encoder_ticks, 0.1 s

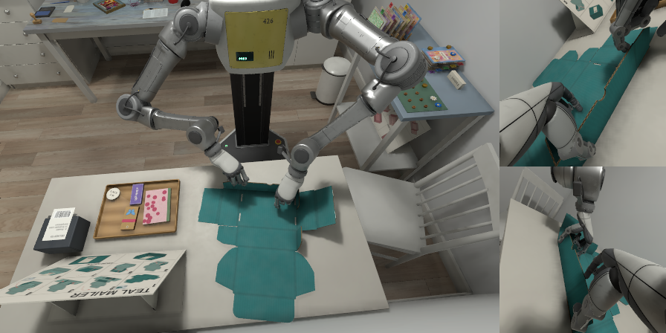R joints 26 50 -52 129 26 -54 29, 536 -115 65, 19 11 -98, 68 71 21, 34, tips 14 16 125, 16 86 127, 7 47 80, -11 43 72. L joints 92 40 -126 106 32 -29 93, 605 61 24, -11 9 -99, -81 57 14, 45, tips 12 -9 133, 15 -93 135, 7 -47 72, -11 -44 64. Torso joints 729. Base. Camera 963 -90 873, -51 3 -86, 8 100 -1
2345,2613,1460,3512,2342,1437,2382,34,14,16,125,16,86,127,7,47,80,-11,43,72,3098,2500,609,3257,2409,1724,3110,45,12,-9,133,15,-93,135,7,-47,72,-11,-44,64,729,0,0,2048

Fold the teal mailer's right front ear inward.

2356,2615,1459,3456,2371,1482,2352,25,14,25,123,17,77,125,7,47,78,-11,43,70,3128,2453,558,3229,2500,1767,3074,17,13,-38,129,18,-69,134,7,-47,69,-11,-45,62,728,0,0,2048
